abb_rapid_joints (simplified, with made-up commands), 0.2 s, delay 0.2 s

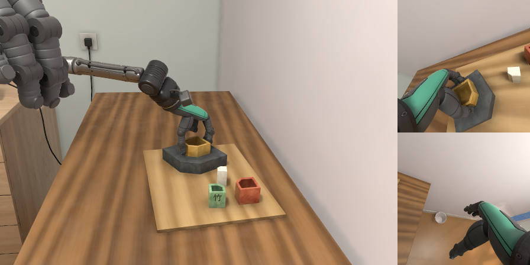R joints 130 17 -79 89 -97 99 -110, 496 32 1182, 0 0 -100, 100 0 0, 96, tips 15 -12 123, 21 106 124, 4 106 125, -13 107 122, -28 104 102. L joints -16 80 24 94 48 -66 62, 475 617 856, 2 1 -100, -59 -81 -2, 52, tips 15 -11 124, 24 -78 126, 6 -78 125, -10 -43 56, -22 -41 51. Torso joints 197. Base. Camera 724 -172 1252, -27 88 -40, 95 30 3
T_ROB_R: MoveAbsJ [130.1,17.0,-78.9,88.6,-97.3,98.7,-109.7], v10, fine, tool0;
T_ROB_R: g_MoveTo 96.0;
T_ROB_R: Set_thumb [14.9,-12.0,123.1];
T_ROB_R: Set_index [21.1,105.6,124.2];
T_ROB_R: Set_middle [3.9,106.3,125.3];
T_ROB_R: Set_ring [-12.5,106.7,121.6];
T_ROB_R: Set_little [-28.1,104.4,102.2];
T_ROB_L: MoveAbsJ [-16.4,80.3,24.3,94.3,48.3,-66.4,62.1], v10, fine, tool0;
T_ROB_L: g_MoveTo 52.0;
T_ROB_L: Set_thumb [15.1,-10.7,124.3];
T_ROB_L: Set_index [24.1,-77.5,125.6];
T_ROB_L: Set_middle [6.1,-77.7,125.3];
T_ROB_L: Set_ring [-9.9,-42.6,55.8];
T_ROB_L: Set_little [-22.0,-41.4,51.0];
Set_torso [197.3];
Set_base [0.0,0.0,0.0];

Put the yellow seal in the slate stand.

T_ROB_R: MoveAbsJ [130.0,17.0,-79.0,88.5,-97.3,98.7,-109.7], v10, fine, tool0;
T_ROB_L: MoveAbsJ [-16.6,79.9,24.5,94.6,47.7,-66.4,62.2], v10, fine, tool0;
T_ROB_L: g_MoveTo 62.8;
T_ROB_L: Set_thumb [15.2,-4.5,124.4];
T_ROB_L: Set_index [24.4,-84.4,125.9];
T_ROB_L: Set_middle [6.3,-84.6,125.6];
T_ROB_L: Set_ring [-9.9,-42.2,56.6];
T_ROB_L: Set_little [-21.3,-40.5,51.7];
Set_base [0.0,0.1,0.0];
